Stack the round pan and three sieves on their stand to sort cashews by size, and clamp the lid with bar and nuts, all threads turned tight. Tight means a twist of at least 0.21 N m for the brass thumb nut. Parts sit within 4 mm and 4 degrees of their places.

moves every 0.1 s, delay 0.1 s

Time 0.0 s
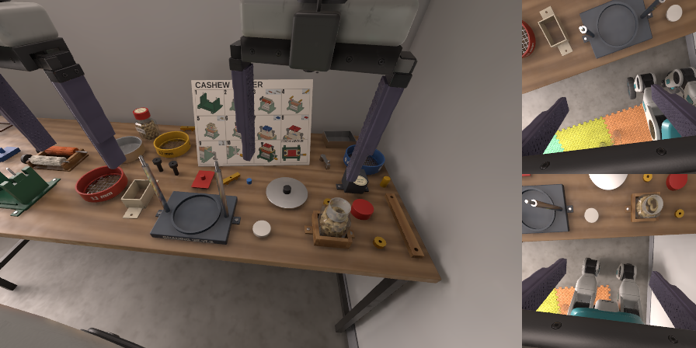C544 R513547303500600500596500471128e577494266 L432549310500600500596500471128e381493256 E517543

hold
B500500502
B500500508
B500500516
B500500524
R499500500 L499500500 B500500532
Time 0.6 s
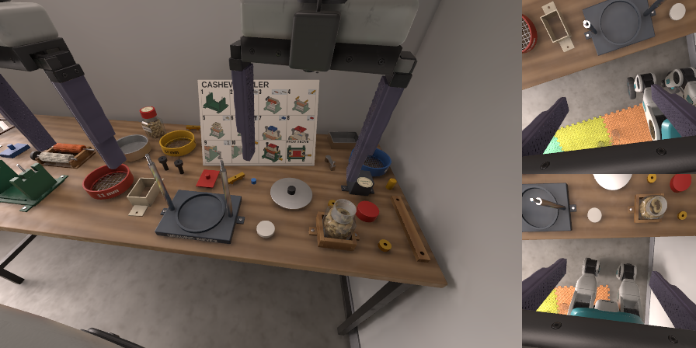C544 R513547303500600500596500471128e577494266 L432549310500600500596500471128e381493256 E517543

B500500539
B500500546
B500500553
L499500499 B500500559
B500500564
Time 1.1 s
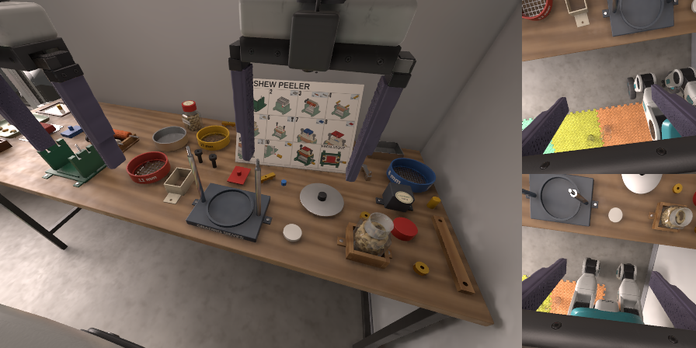C544 R513547303500600500596500471128e578494264 L432549310500600500596500471128e382493259 E517543

R499500500 B500500569
B500500573
B500500576
B500500579
B500500581
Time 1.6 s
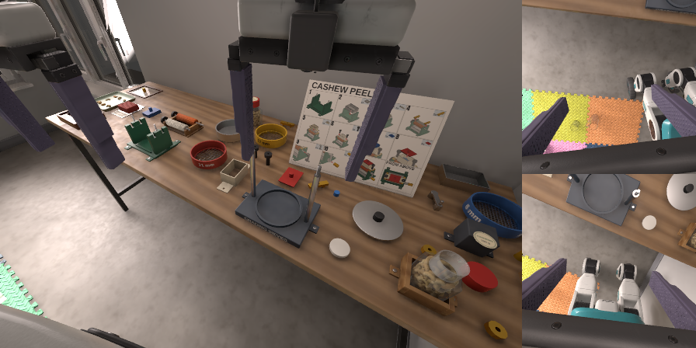C544 R512547303500600500596500471128e578494264 L432549310500600500596500471128e382494259 E517543

B500500582
B500500582
B500500582
B500500581
B500500579
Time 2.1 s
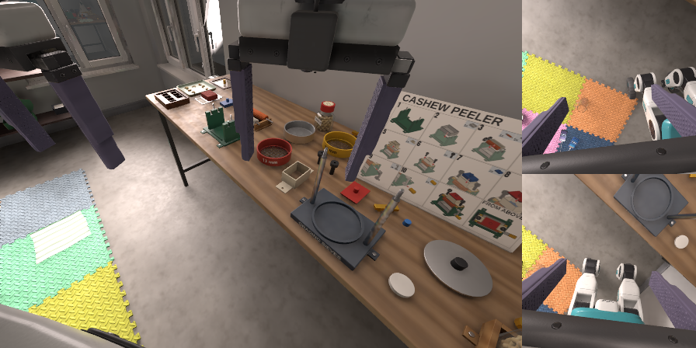C544 R512547303500600500596500471128e578494264 L432549310500600500596500471128e382494259 E517543

B500500575
B500500572
B500500568
B500500563
B500500557
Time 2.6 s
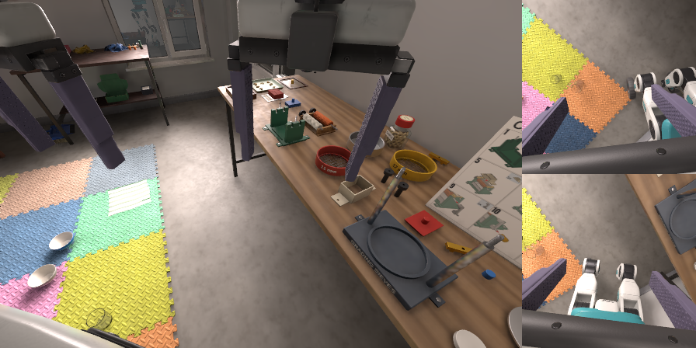C544 R512547303500600500596500471128e578494264 L432549310500600500596500471128e382494259 E517543

B500500551
R501500500 B500500544
B500500537
L501500500 B500500530
B500500523
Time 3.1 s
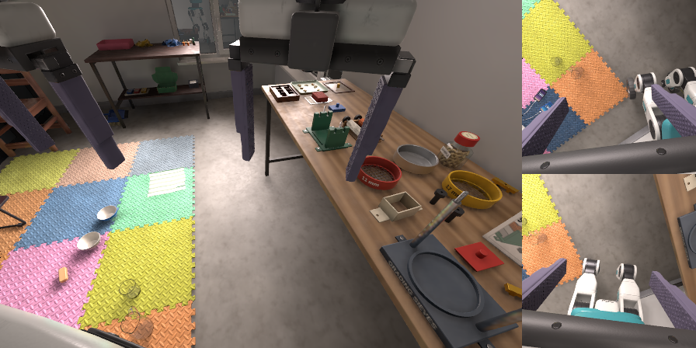C544 R513547303500600500596500471128e578494265 L432549310500600500596500471128e381494257 E517543

B500500515
R501500500 L501500501
B505500501
B517500500
B531500500
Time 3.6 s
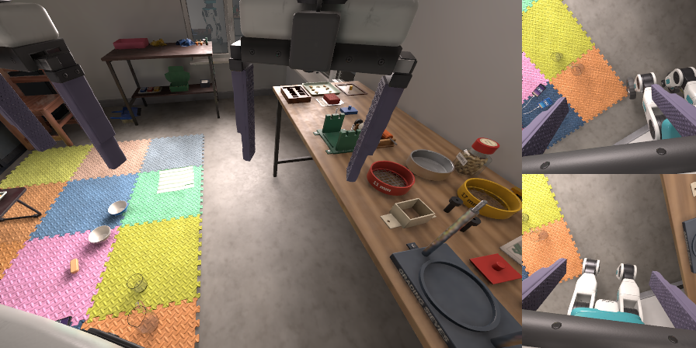C544 R513547303500600501596500471128e577495266 L432549310500600500596500471128e381493256 E517543

B543500500
B552500500
B558500499
B561500499
B560500500
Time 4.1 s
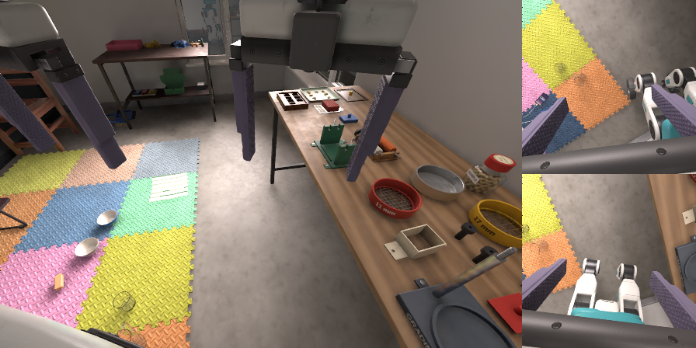C544 R513547303500600501596500471128e576494263 L432549310500600500596500471128e380493253 E517543

B556500500
B549500500
B538500500
B526500500
B512500499
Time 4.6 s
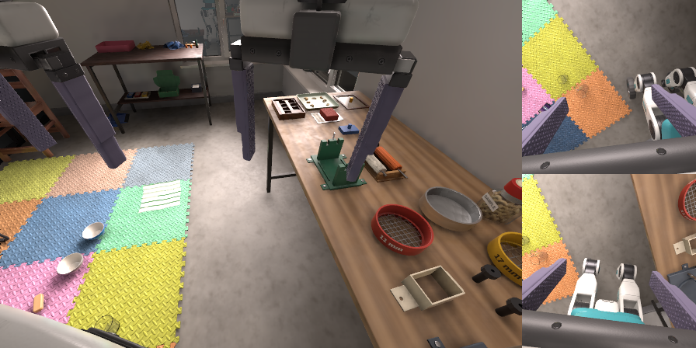C544 R513548303500600500596500471128e577494264 L432549310500600500596500471128e380493254 E517543

B503500496
B501500489
B503500478
B506500467
B509500457
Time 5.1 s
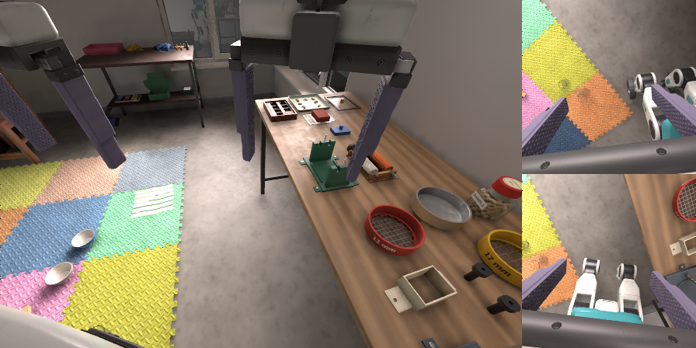C544 R513547303500600500596500471128e576495267 L432549310500600500596500471128e380493254 E517543

R501500500 L501500500 B511499449
R501500500 B512499441
B513499434
R501500500 L501500501 B514499429
B515499425
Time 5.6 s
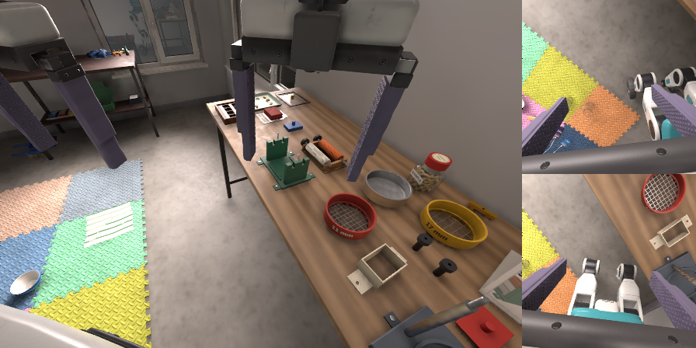C544 R513547303500600500596500471128e576494268 L433549310500600500596500471128e380493252 E517543

B516499422
B516499421
B515499422
B514499424
B514499427
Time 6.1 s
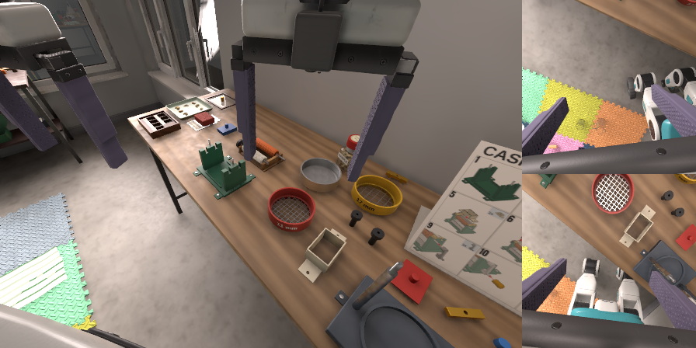C544 R513548303500600500596500471128e578495266 L433549310500600500596500471128e381493256 E517543

B514499431
B513499437
B511500444
B509500452
L499500499 B507500462
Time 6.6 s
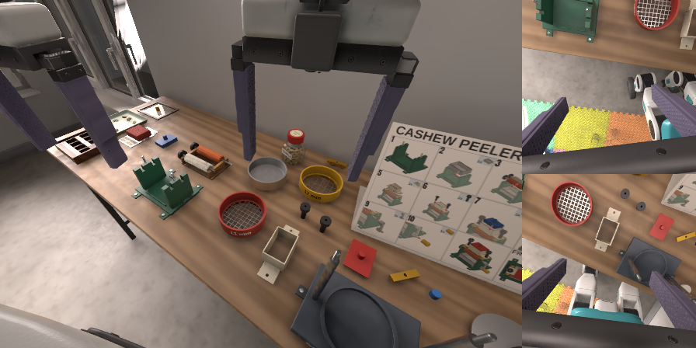C544 R513548303500600500596501471128e576495267 L433549310500600500596500471128e380493254 E517543

B505500472
L499500499 B503500482
B502500492
R498500500
hold
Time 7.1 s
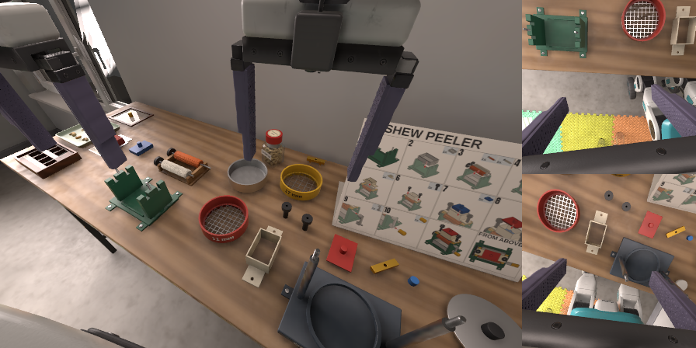C544 R513547303500600500596500471128e577495266 L432549310500600500596500471128e381493256 E517543

hold
hold
hold
hold
R513500498
R528500495
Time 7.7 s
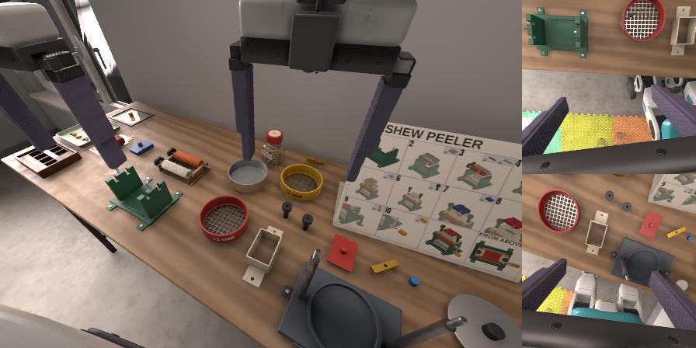C544 R513548303500600500596500471128e577495266 L432549310500600500596500471128e381493256 E517543

R542501493
R549501492
R552500492e540506479
R553500491499500499500e538506476
R553501491e536509476
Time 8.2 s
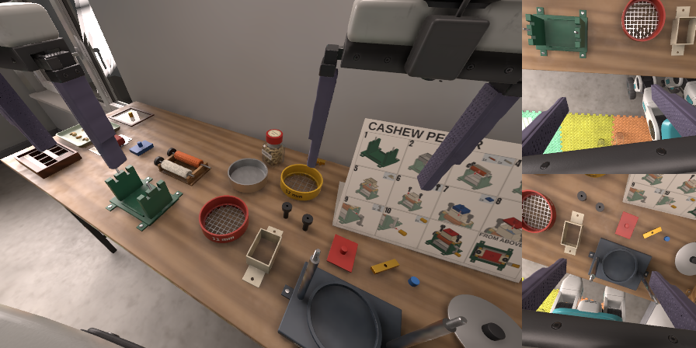C544 R535548300499600501596501471128e596498259 L432549310500600500596500471128e381493256 E517543

R553501491e534512475
R553501491e531511473
R552501492e526505469
R552500492e523504468
R552500491e522508470
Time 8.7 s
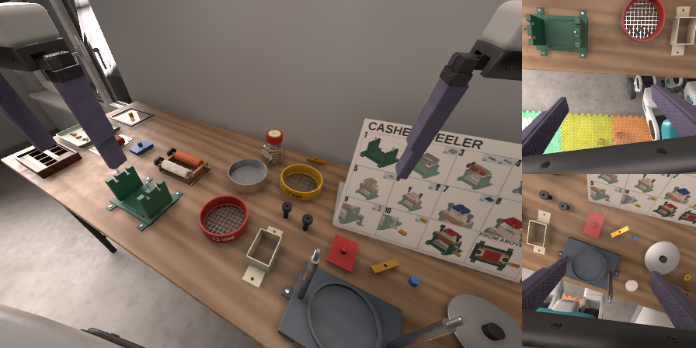C544 R567548295500600500596500471128e615503244 L432549310500600500596500471128e381493256 E517543

R553500491e518506469
R553501492e515506470
R552500492e514510475
R552500492e513513478
R552501491e511513481
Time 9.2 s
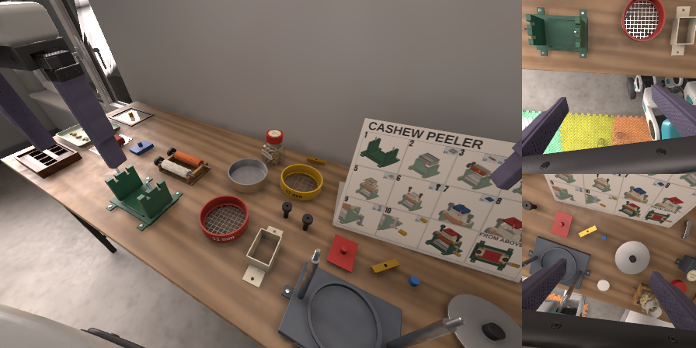C544 R596548290500600500596500471128e625507228 L432549310500600500596500471128e381493256 E517543

R550501492e509511483
R541501494e506508488
R530501495e503505492
R516500497
hold
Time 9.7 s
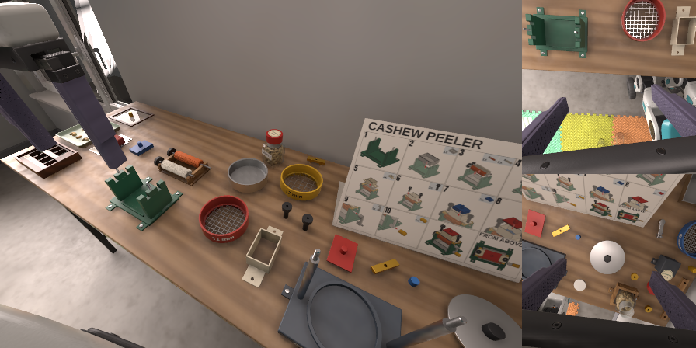C544 R617549287500600500596500471128e629512220 L432549310500600500596500471128e381493256 E517543

hold
hold
R500500501500500500500
hold
hold
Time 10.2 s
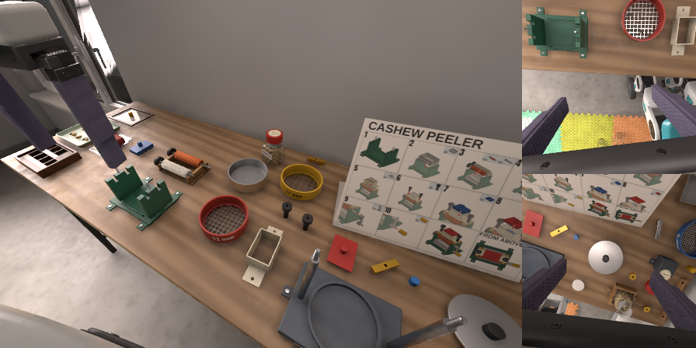C544 R618549287500600500596500471128e629512219 L432549310500600500596500471128e381493256 E517543

L498500501500499499500
L496499503500497497500
L494499504501496495500
L493500505501495494500e490512495
L492501506500494493500e490513495
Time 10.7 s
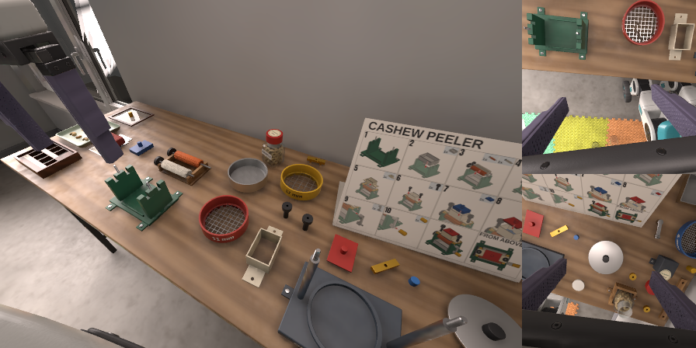C544 R618549287500600500596500471128e629512219 L431549311504600501597496475128e379496256 E517543

L491501507500493491500e488517495
L490502508500492490500
L490504509499492489500
L491506510499492488500
R500500500 L494508512498493487500
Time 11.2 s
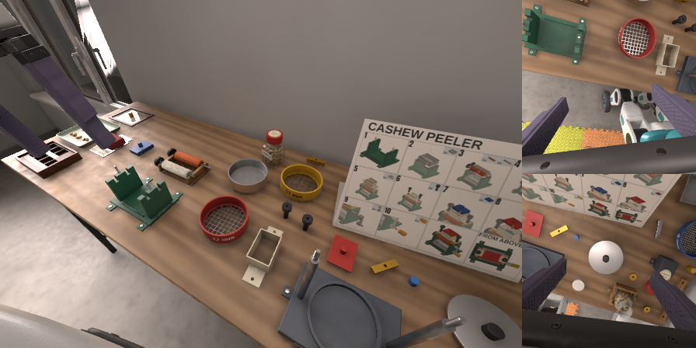C544 R618549287500600500596500471128e629513219 L425551315524597502597476489128e372507254 E517543

L497509513497494487500e491531506
L500511514497494487500e493534510
L504513515496495487500e495537514
L509514516496497487500e499534520
L515515517495499489500e502532524
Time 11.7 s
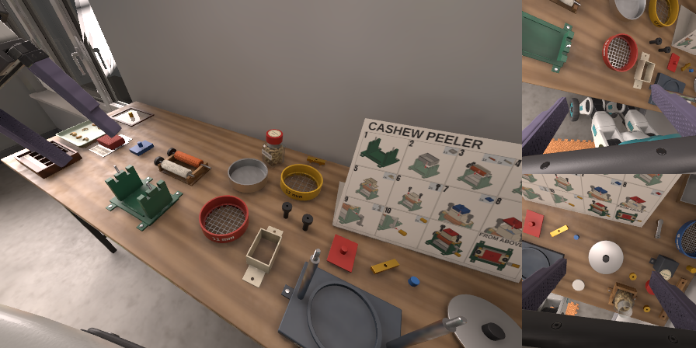C544 R618549287500600500596500471128e629513219 L425556323548588501587452502128e367526258 E517543

L521514518495501490500
L527512519495503491500e511526533
L532510519495504493500e515523537
Re499500500 L536508518495505496500e519513537
L538505517496506498500e522506538
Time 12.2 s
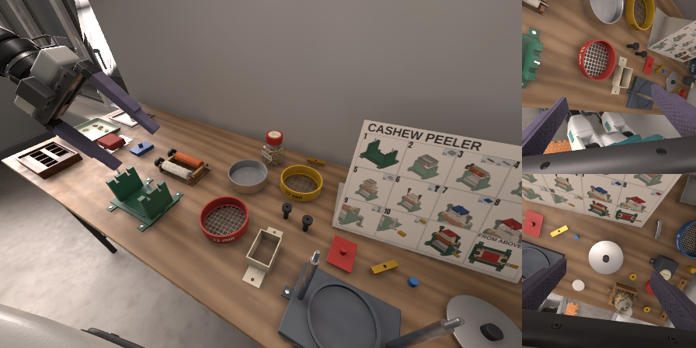C544 R618550287500600500596500471128e629513219 L439564333562578490578438504128e372542274 E517543

L540502516497507501500e526500539
L540503515498507503500e528493537
Re501503501 L539503514499507506500e529486533
Re501505502 L536502513501507508500e531481531
L532499513502506511500e533476528
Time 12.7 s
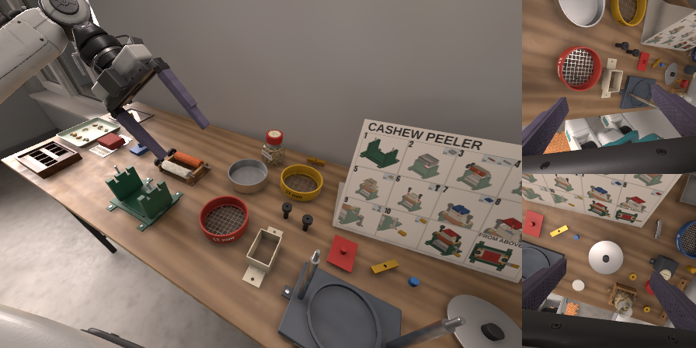C544 R618549287500600500596500471128e629512219 L461565342555580477582443496128e387540295 E517543

L527496513504505512500e532472523
L522494513505504513500e531468517
L516492513506502514500e529468512
L512490514508501514500e527469508
L507488514508500513500e524467503
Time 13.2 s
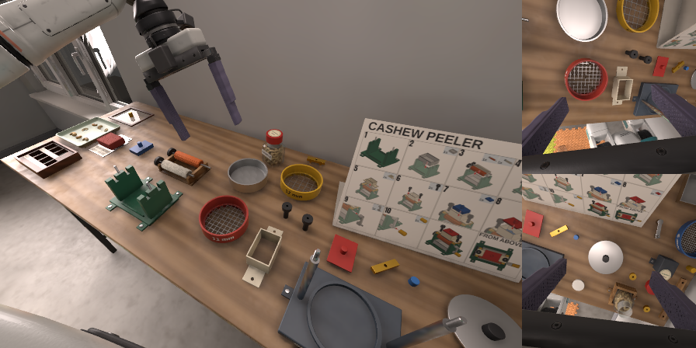C544 R618549287500600500596500471128e629513219 L473562349532593481593465486128e404524307 E517543

L503488514508500513500e522469500
L499488514508499512500e520474499
L496491513507499511500e517478497
L494493512506499509500e514482497
L493494511505500508500e511486497
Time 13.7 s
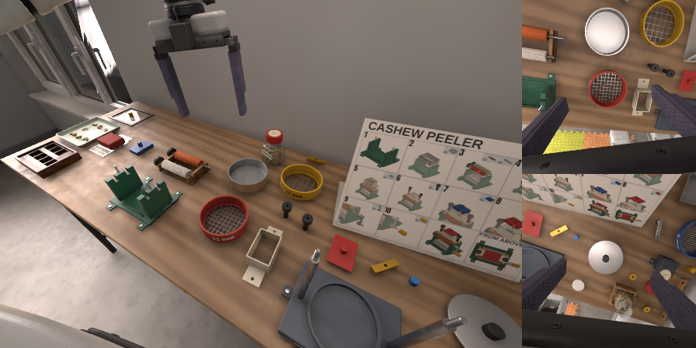C544 R618549287500600500596500471128e629513220 L473556356512599493598487483128e416509307 E517543

L493496509504500506500e508489498
L495497507503499505500e506492498
L496498505502500503500e504494498
L498499503501500502500
hold
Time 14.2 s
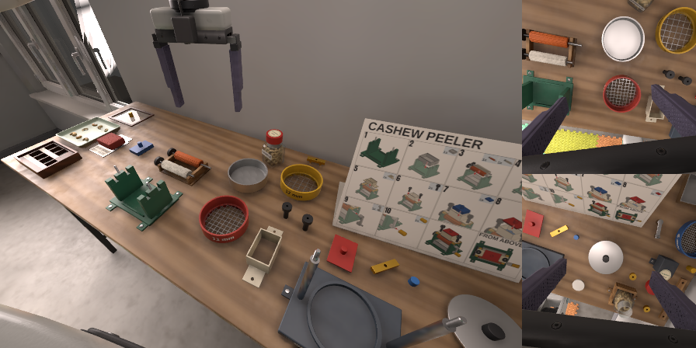C544 R618549287500600500596500471128e629513220 L470554360500600499599500483128e421503306 E517543

hold
L500502501500500500460
L501513506500500500460
L502526512500500500460
L503538519
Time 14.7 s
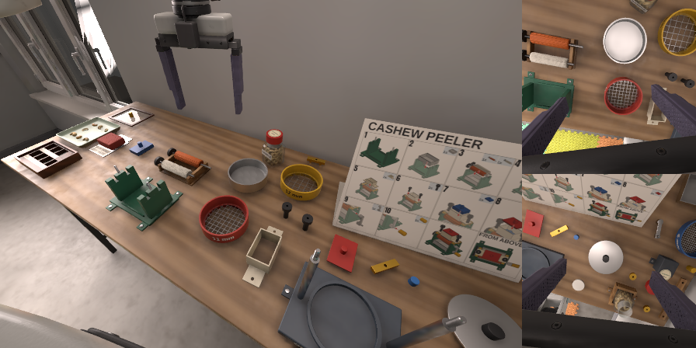C544 R618549287500600500596500471128e629513220 L470558362500600500599500484128e422504307 E517543

L504545523501500499460
L504549524501500499460
L504549525501500500460e516522511
L504549524501500500460e519522511
L504549522e519526511
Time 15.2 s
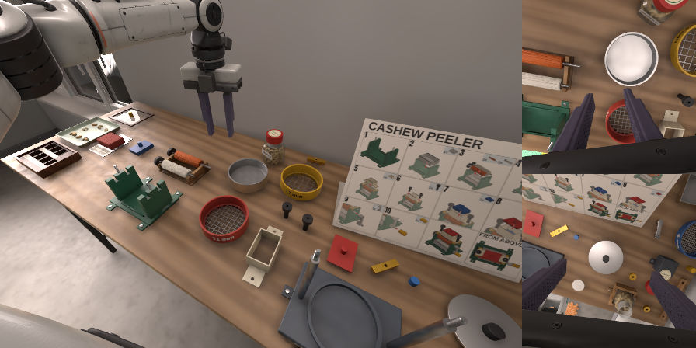C544 R618549287500600500596500471128e629513220 L472583375500600500599500484035e428516313 E517543

L502551516e513526508
L501550510
L500542505
L501531501
L501516500
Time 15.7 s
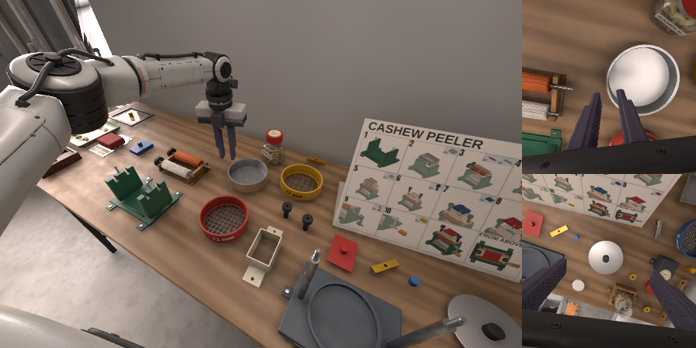C544 R618549287500600500596500471128e629513219 L473608381500600500599500484024e434529317 E517543

hold
L500500500
hold
L499501500
L499509500
L498518500
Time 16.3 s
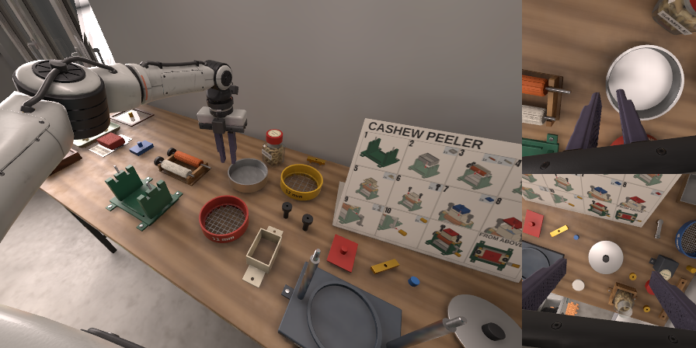C544 R618549287500600500596500471128e629513220 L473611381500600501599500484024e434531317 E517543

L499524500
L499526500
L500523500
L500518500
L500510500
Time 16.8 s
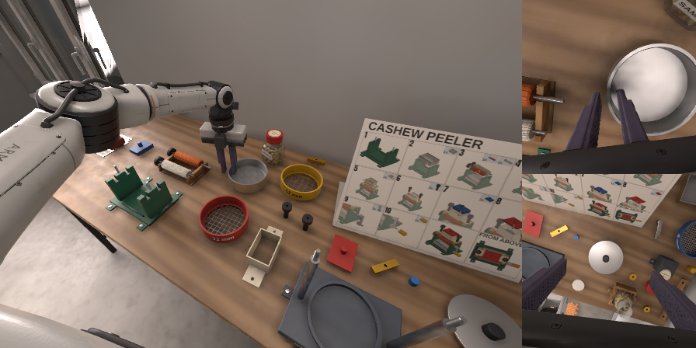C544 R618549287500600500596500471128e629513220 L472623381500600500599500484024e435538318 E517543

L500503501
hold
L500500500500500500476
hold
hold
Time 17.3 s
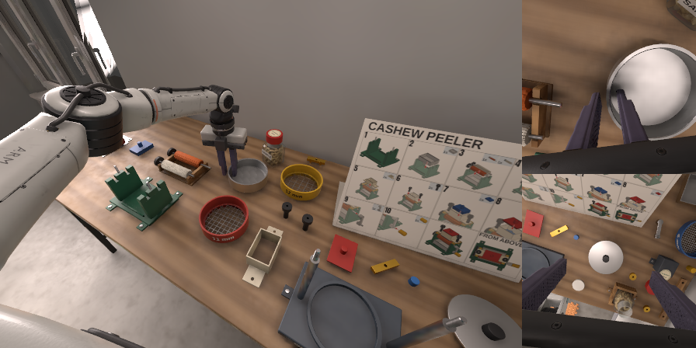C544 R618549287500600500596500471128e629513220 L472625381500600500599500484021e435540318 E517543

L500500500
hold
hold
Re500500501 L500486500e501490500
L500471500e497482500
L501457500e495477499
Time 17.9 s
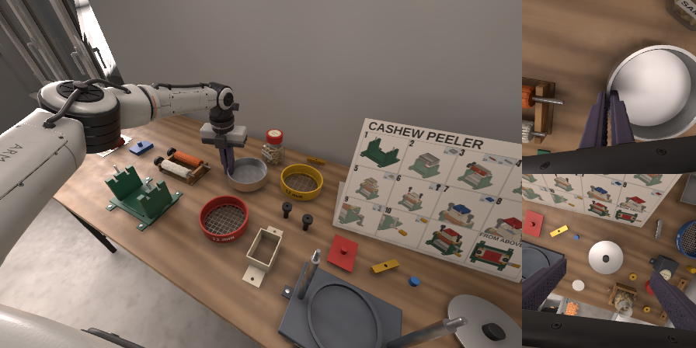C544 R618549287500600500596500471128e629513219 L472622381500600501599500484006e435538317 E517543

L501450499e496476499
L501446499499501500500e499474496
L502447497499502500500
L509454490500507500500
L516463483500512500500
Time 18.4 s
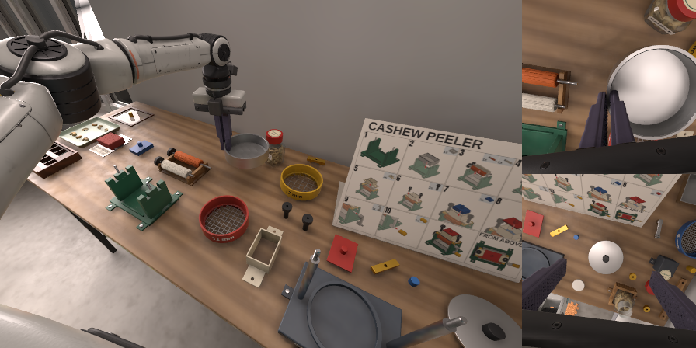C544 R618549287500600500596500471128e629513220 L473595380500600500598500481000e434525316 E517543

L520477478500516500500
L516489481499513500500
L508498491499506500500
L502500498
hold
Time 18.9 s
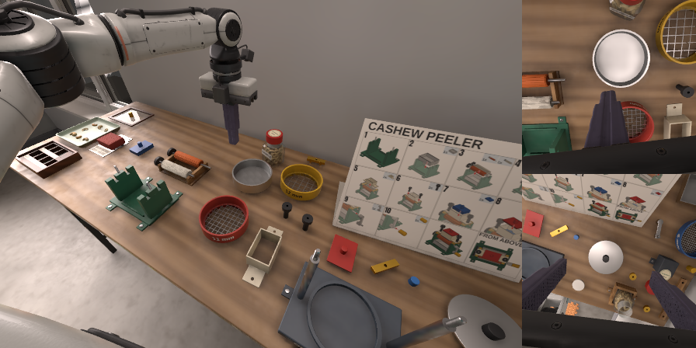C544 R618549287500600500596500471128e629513220 L481586372500600500593500462000e432518315 E517543

hold
L497506508500500500524
L494514517500499500500
L492524523500498500500
L492530524
L495536517501498500500
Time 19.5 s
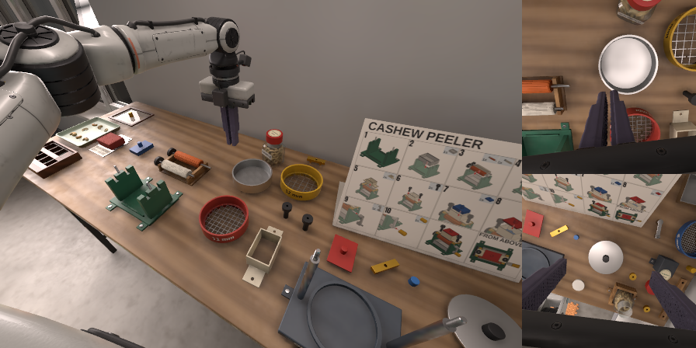C544 R618549287500600500596500471128e629513220 L478592378500600500593500464017e436523316 E517543

L498538509501498500500
L499533503500498500500
L500524501
L500512501
L500503500501500500500
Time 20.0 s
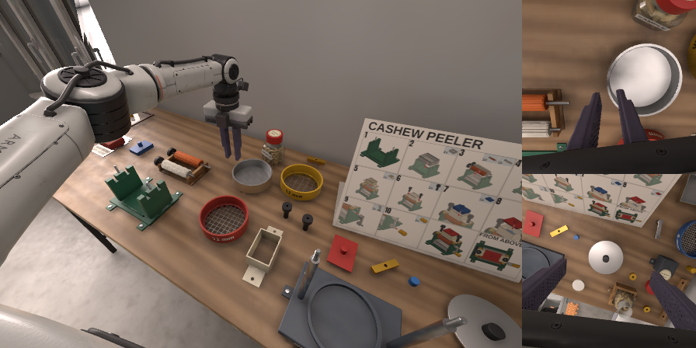C544 R618549287500600500596500471128e629513220 L477609383500600499594500466024e441534318 E517543

hold
hold
L500509500
L500519500e504506501
L500526500
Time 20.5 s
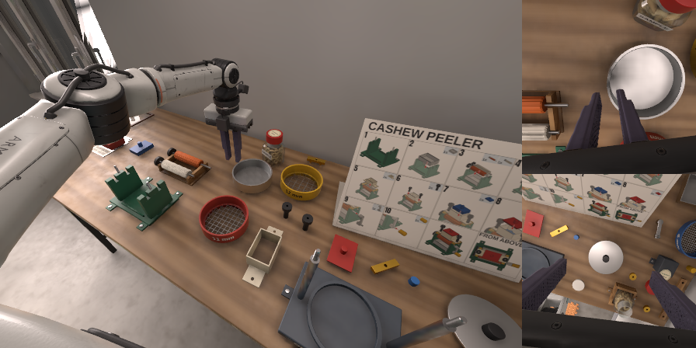C544 R618549287500600500596500471128e629513220 L477610383500600500594500466024e440535318 E517543

L500527501
L500525500
L500519500
L500511500
hold
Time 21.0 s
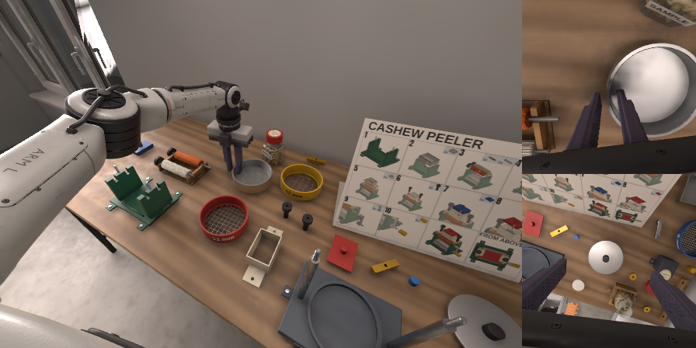C544 R618549287500600500596500471128e629513220 L477624383500600500594500466024e442541318 E517543

L500500500
L500499500500500500476
hold
L500500500
hold
hold
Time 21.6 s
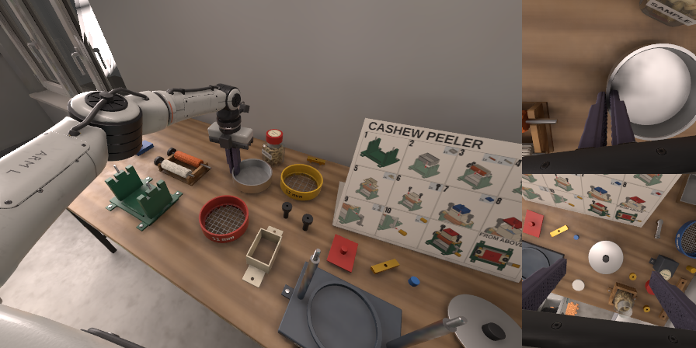C544 R618549287500600500596500471128e629513220 L477625383500600500594500466006e443542318 E517543

hold
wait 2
L500487500
L500472500
L501458500
L501451499
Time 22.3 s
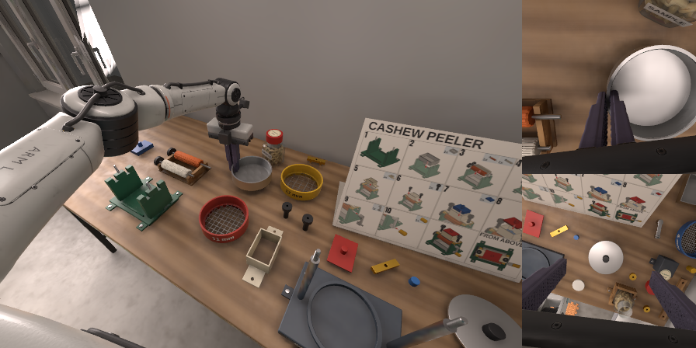C544 R618549287500600500596500471128e629513219 L477622383500600500594500466006e441539318 E517543

L500447499e499472499
L502448497499501500500e501473496
L509453490500506500500e497475496
L516461482500511500500e494478496
L519473476500515500500e492481496
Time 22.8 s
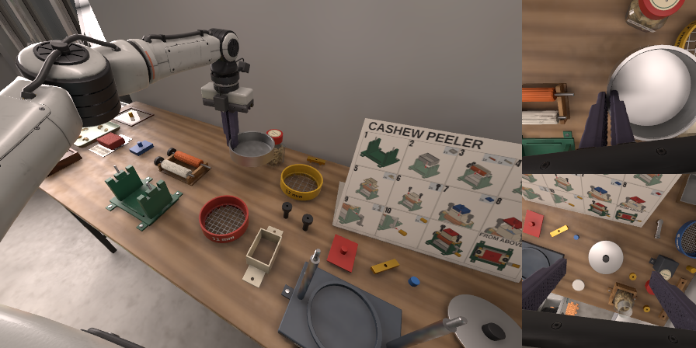C544 R618549287500600500596500471128e629513220 L478593381500600500593500463006e440525317 E517543

L522484472499517499500e492485496
L523488471499518499500
L523488471499518500500
L523488471499517500500
L524488471499517499500
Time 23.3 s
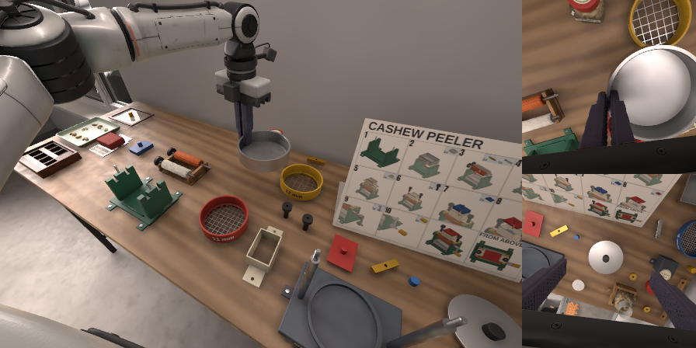C544 R618549287500600500596500471128e629513220 L490583367499600501576501436006e436517314 E517543

L524487472499518499500
L523488471499518499500
L523488471499517500500e507491497
L523488472500517500500e508489496
L524487471500518500500e510492497
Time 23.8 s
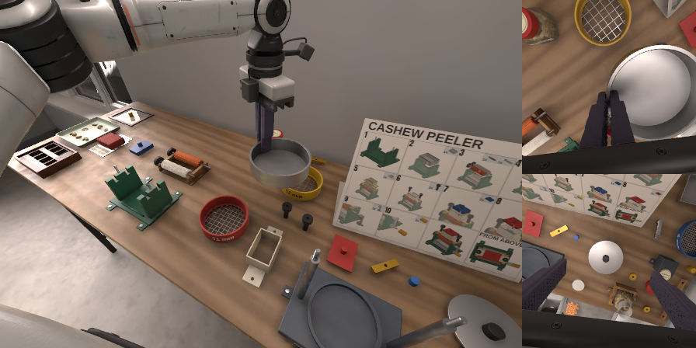C544 R618549287500600500596500471128e629513220 L503577351500600500551500414006e438513313 E517543

L523488471499518500500e511493497
L523488472499517499500e513493497
L523488471499517499500e513493497
L523488471499518500500e516494497
L523488472500518500500e517494496
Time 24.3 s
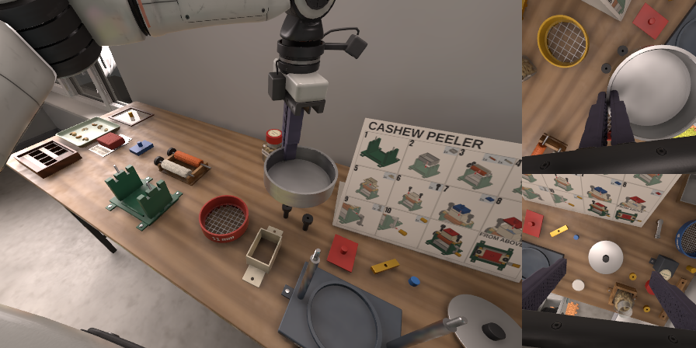C544 R618549287500600500596500471128e629513220 L515571337500600501523501403006e445508312 E517543

L523489472500517500500e518495495
L523490471499517500500e518495495
L523492471499517500500e519496495
L522494473499517500500e518497495
L517496478499514500500e515498495
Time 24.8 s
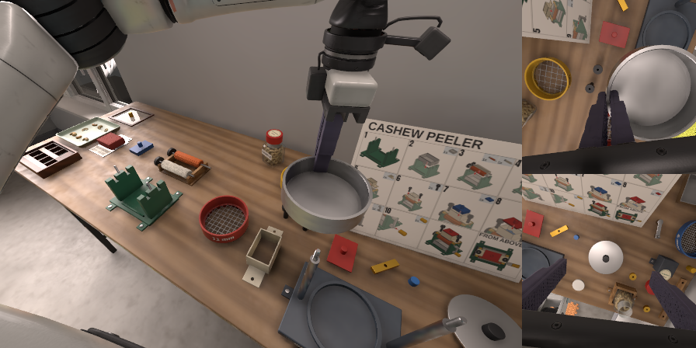C544 R618549287500600500596500471128e629513220 L529565320500600501486501401006e455505309 E517543

L513496484499510499500
L507497492
hold
hold
hold
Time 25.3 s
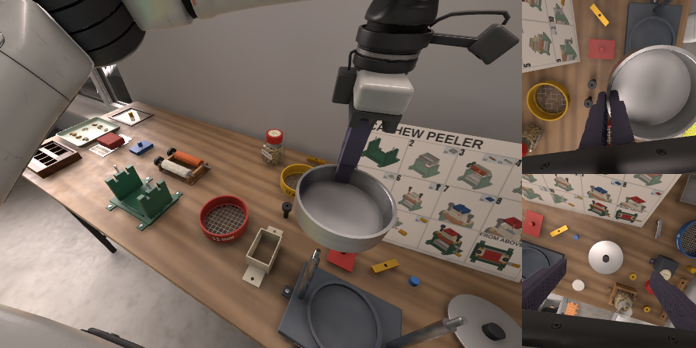C544 R618549287500600500596500471128e629513220 L535563313500600500471500404006e460504308 E517543

B497500495
B489500481
B478501463
R501499496 L501499496500501501500 B471501451
B470501449
